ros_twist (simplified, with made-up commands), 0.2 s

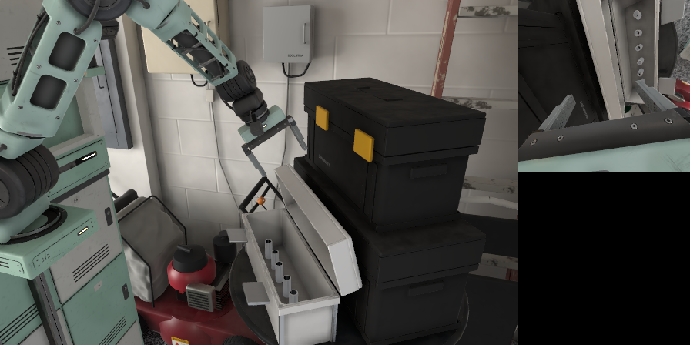R 628 268 1187, 41 25 -88, -74 -46 -48, 110. Camera 858 -554 1523, -31 86 -40, 95 32 -3

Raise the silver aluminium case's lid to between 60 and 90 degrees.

finished: true
